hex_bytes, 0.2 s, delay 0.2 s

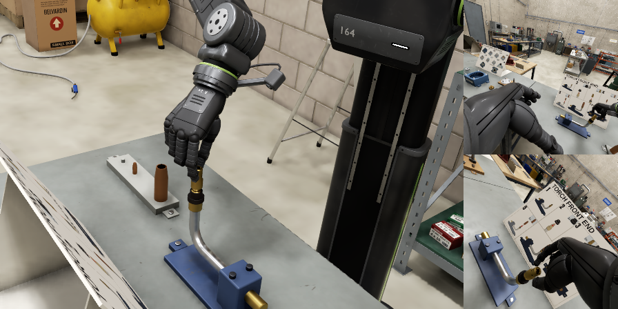R -16 392 637, 0 100 1, -52 1 -86, 8, tips 7 24 105, 19 52 105, 6 37 61, -8 34 54, -18 34 49. L 400 169 628, -75 63 18, 19 -6 98, 81, tips 13 10 103, 18 -89 104, 3 -89 105, -11 -90 102, -24 -88 86. Base. Camera 570, 4 49 87, 100 -9 0

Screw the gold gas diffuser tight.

800800800800800800FFF84F8507F47CC7B57E8800800800800800800800800800800800800800800800000800800800800800800800800800800800800800800800800800800
